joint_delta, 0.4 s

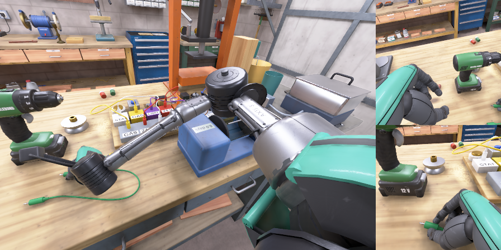R joints 99 31 -112 117 25 -71 152, 514 17 13, 35 52 -78, 85 -52 4, 3, tips 18 32 125, 16 56 126, 6 44 74, -10 40 66, -21 39 59. L joints 120 70 -88 94 110 -69 30, 535 265 286, -6 -48 -88, -99 10 1, 10, tips 15 -28 125, 15 -65 126, 7 -43 74, -10 -40 66, -22 -39 59. Torso joints 247. Base. Head -39 33. Camera 121 -57 412, 58 -54 -61, -63 -77 8

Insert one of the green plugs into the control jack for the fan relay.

R504501506503512496492497t498512496i502488496m500500495r500500495l501501495 L500500500500500500500499t500500500i500500500m500500500r500500500l500500500 B500500500
